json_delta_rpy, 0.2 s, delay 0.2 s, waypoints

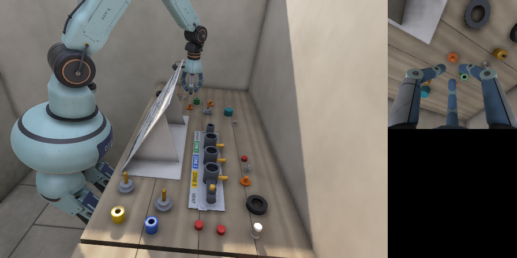R 350 306 103, 0 0 -100, 0 100 0, 30, tips 0 -24 147, 20 11 146, -20 11 146. Base. Camera 370 -713 521, 1 85 -53, 100 4 8

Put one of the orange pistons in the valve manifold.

{"arm": {"position": {"x": -0.3, "y": -0.9, "z": -33.0}, "rotation": {"roll": 0.1, "pitch": -0.1, "yaw": 0.0}, "thumb": {"thumb_x": 0.0, "thumb_y": -0.8, "thumb_z": -0.4}, "index": {"index_x": 0.4, "index_y": 0.1, "index_z": 0.1}, "middle": {"middle_x": -0.3, "middle_y": 0.1, "middle_z": 0.1}}, "base": {"forward": -0.6, "left": 0.4, "turn_left": 0.0}}
